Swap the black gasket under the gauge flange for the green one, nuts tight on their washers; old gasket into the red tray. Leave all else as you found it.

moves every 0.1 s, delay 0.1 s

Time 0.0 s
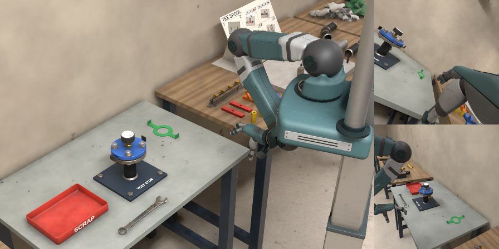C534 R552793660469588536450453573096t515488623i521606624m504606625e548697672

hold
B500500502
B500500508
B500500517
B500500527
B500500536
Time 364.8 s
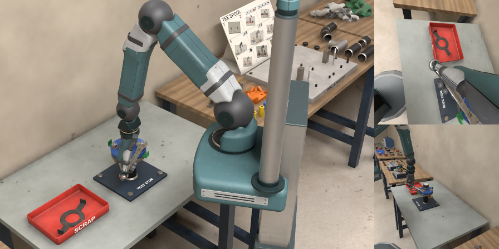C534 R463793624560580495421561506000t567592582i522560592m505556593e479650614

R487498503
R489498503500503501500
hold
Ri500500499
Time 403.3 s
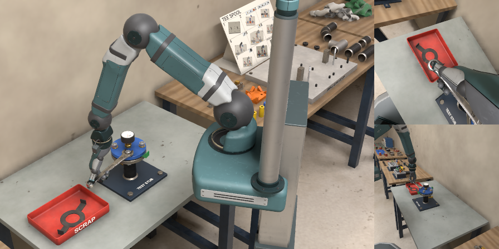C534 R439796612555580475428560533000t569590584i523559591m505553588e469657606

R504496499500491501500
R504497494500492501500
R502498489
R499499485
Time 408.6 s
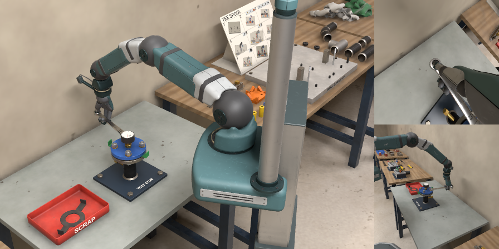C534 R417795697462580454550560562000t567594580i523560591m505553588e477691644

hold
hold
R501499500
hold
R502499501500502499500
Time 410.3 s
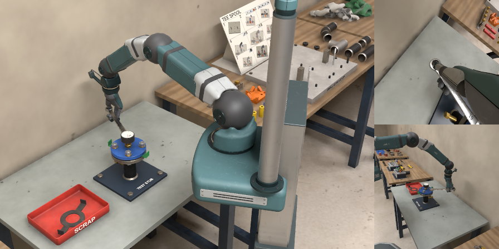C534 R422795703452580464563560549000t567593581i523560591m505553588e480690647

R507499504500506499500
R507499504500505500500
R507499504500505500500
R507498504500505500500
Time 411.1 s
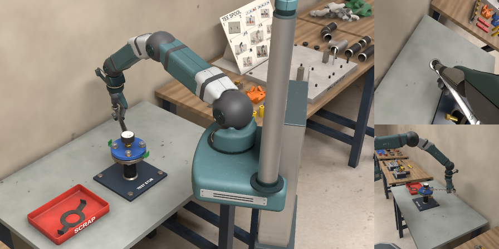C534 R426795706448580470569560540000t567593581i523560591m505553588e482689648

R508499504500505500500
R508499504500505499500
R508498503500505499500
R508498503500506500500
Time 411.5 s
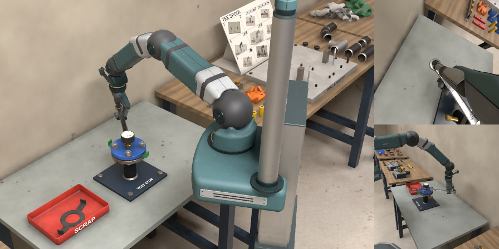C534 R428795708446580474572560535000t567593581i523560591m505553588e483688649

R508499503500506500500
R508499503500505499500
R509499503500505499500
R509499503500506500500
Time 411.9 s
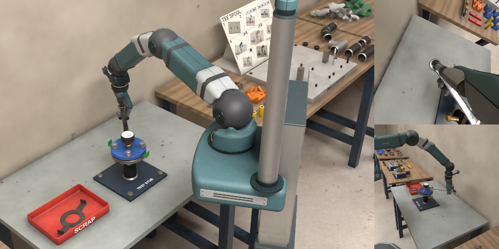C534 R430795709444580477574560531000t567593581i523560591m505553588e484687649

R509499503500506500500
R509499503500506499500
R509499503500505499500
R509499503500505499500
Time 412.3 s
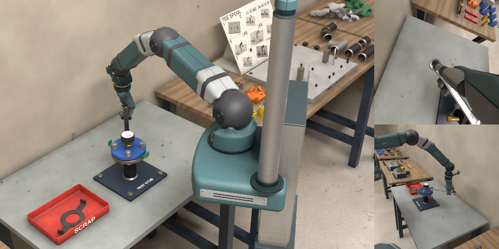C534 R432795710443580481576560526000t567593581i523560591m505553588e485686650

R509498502500505500500
R509498502500506500500
R509498502500506499500
R510499502500506499500
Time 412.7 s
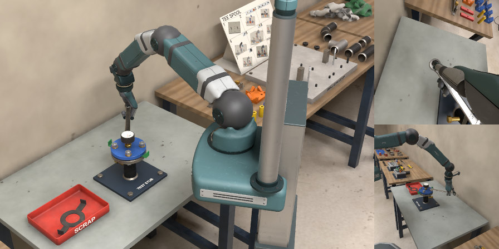C534 R435795711442580485577560521000t567593581i523559591m505553588e486685650

R510499502500506499500
R510499502500505500500
R510499502500505500500
R510499502500506499500
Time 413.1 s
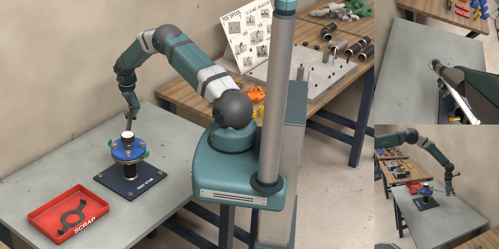C534 R437795712441580489578560516000t567593582i523559591m505553588e487684650

R510499502499506499500
R510498501500506499500
R510498501500505500500
R510498501500506500500
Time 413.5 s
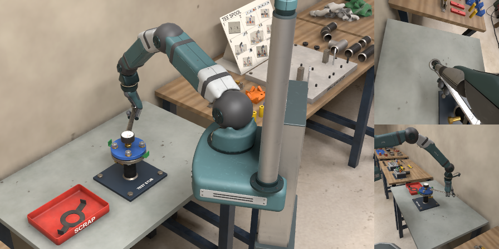C534 R439795712440580492579560510000t567593582i523559591m505553588e488683651

R510499501500506499500
R511499501500506499500
R511499501500505499500
R511499500500506500500
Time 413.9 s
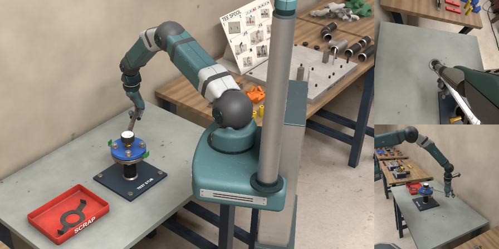C534 R442795713440580496580560505000t567592582i523559591m505553588e489682651

R511499500500506499500
R511498500499506499500
R511498500500506499500
R511499500500506500500
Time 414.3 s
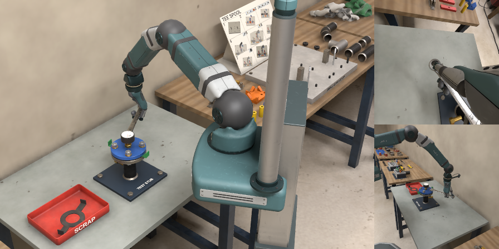C534 R444795713440580500580560500000t567592582i523559591m505553588e490680651

R511499500500506500500
R511498500500505499500
R511498499499505499500
R511499499499506499500
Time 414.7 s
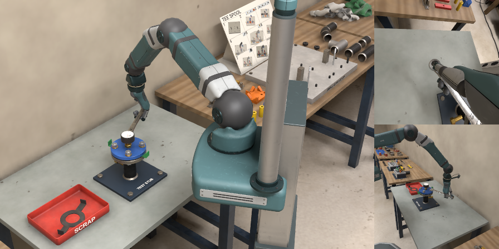C534 R447795713440580504580560495000t567592582i523559591m505553588e491679651

R512499499500506500500
R512499499500506500500
R512498498500506500500
R511499498500506499500
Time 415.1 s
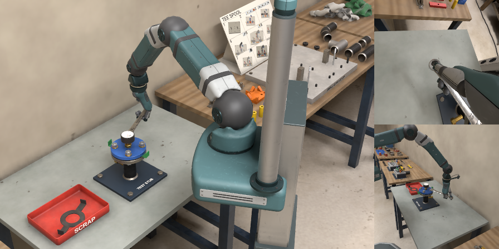C534 R449795713440580508579560490000t567592582i523559591m505553588e492678651

R511499498500506499500
R512499498499506499500
R512498498499506499500
R512499498500506500500
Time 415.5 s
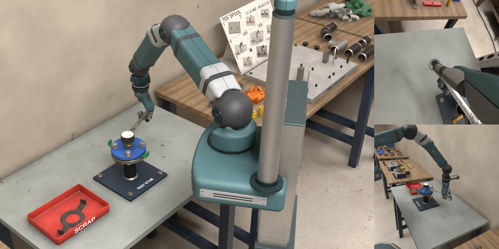C534 R451795713441580512578560485000t567592582i523559591m505553588e493677651

R512499497500506500500
R512499497500506500500
R512498497499506499500
R511498497499505499500
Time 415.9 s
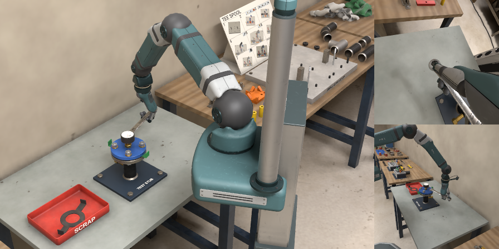C534 R454795713442580516577560480000t567592583i523559591m505553588e494675651

R512499496500506500500
R513499496500506500500
R513498496500506500500
R512499496499506499500
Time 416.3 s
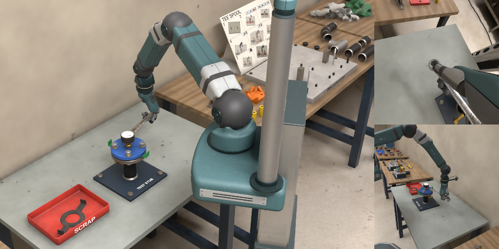C534 R456795712443580520576560475000t567592583i523559591m505553588e495674651

R512499496499506499500
R512499495500506500500
R512498495500506500500
R512498495500506499500
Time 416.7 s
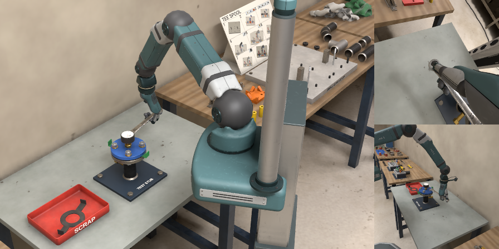C534 R459795712444580523574560470000t567592583i523559591m505553588e496673651

R512499495499506499500
R512499495500506499500
R512499494500506500500
R512499494500506500500
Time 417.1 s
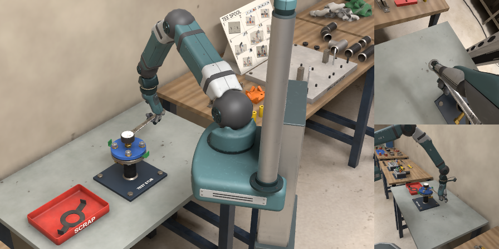C534 R461795711446580526572560465000t567592583i523559591m505553588e497671651

R513499494499506499500
R512498494499506499500
R512498493500506500500
R512499493500506500500
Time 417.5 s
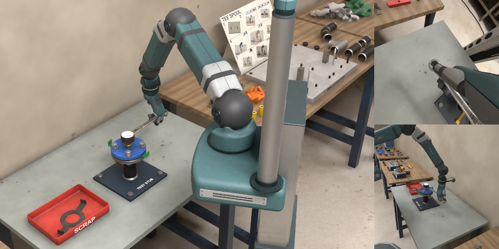C534 R463795710448580530569560461000t567591583i523559591m505553588e497670650

R512499493500506499500
R512499493499506499500
R512499492499506499500
R512499492500506500500
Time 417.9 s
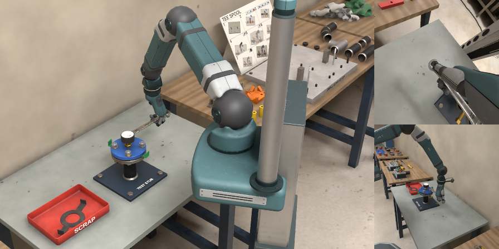C534 R465795709450580533567560457000t567591583i523559591m505553588e498669650

R512499492500506500500
R512498492500507499500
R512498491499507499500
R512499491499506499500
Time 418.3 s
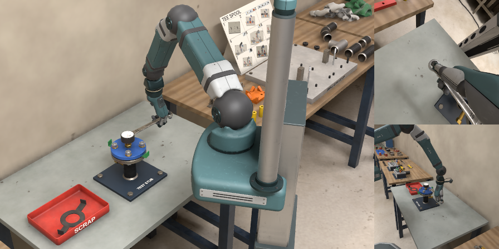C534 R467795708452580537564561452000t567591583i523559591m505553588e499668650

R512499491500506500500
R512499490500507500500
R513499489499507499500i500500499
R514499488499507499500
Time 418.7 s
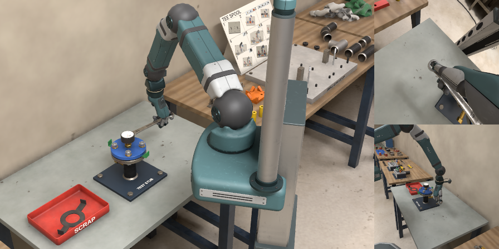C534 R469795708454579540560561449000t568590584i523559592m505553588e499667649

R501498498500500500500i500500499
hold
Ri500500499
hold
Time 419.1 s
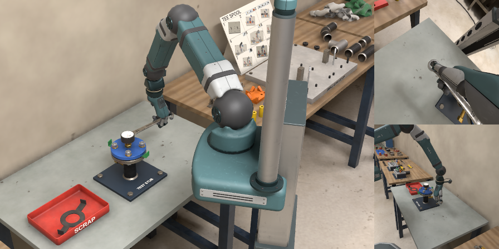C534 R469795708454580539561560448000t568590584i523559591m505553588e499667650

hold
hold
R500500498499498499500
R497501500498494498500
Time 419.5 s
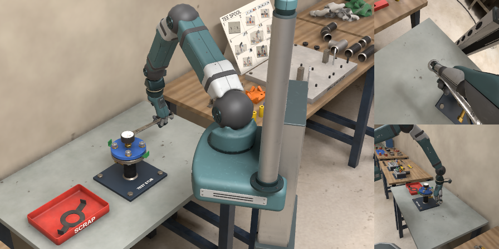C534 R468795708454579540560561449000t568590584i523559591m505553588e499667649

R496500503498492499500
R497499507499492499500
R501499512
R506500514
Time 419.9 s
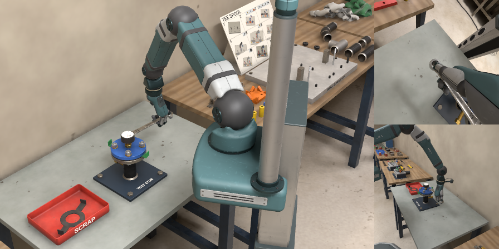C534 R467795709451581533566559454000t567593581i522559591m505554588e498669650

R506499510
hold
hold
R500500500499500500500
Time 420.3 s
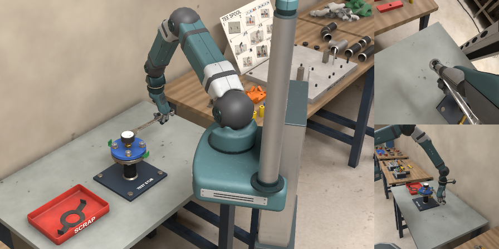C534 R469795713451581532567559454000t567593581i523559591m505554588e500671652

hold
hold
R504495504501500501500
R507489508502499501500
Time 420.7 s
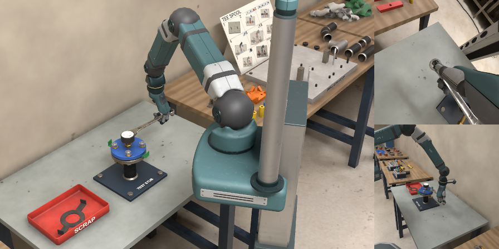C534 R469795713451581532567559454000t567593581i523559591m505554588e500671652

R505474504501496501500
R501459495500491500500
R496449483500482500500
R494448474500473500500
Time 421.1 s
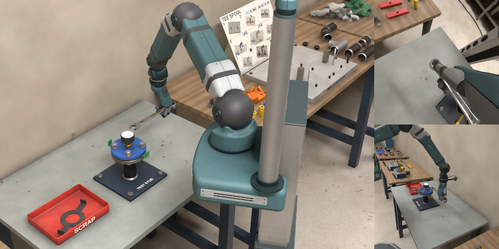C534 R470786714448580530569560459000t567594581i523559591m505554588e503664649

R492461468499466500500
R491477465499463500500
R490490464499461500500
R489495463499460500500
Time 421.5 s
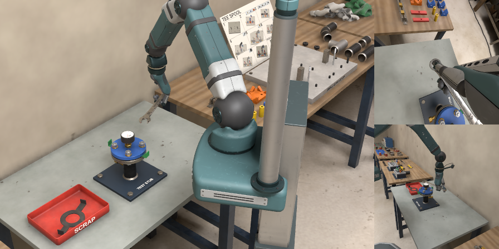C534 R467770701440580506579560493000t567594581i523559591m505554588e505650639

R489498463499460500500
R488499464500460500500
R488500465500459500500
R488500464499459500500
